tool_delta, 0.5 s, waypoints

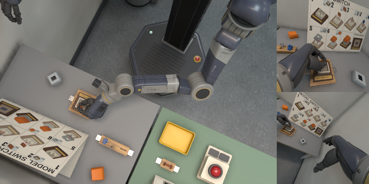R -374 837 447, 0 100 0, -53 0 -85, 96, tips 15 -12 123, 21 106 124, 4 106 125, -13 107 122, -28 104 102. L -239 1108 140, -74 65 20, 25 -1 97, 0, tips 16 -39 124, 19 -52 126, 6 -45 63, -10 -43 56, -22 -42 51. Base. Camera 1171, 0 98 18, 100 0 0

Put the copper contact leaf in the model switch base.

R500500500500500500500 L497497503504499481501t506482493i501519491m500500500r500500500l500500500 B500500500
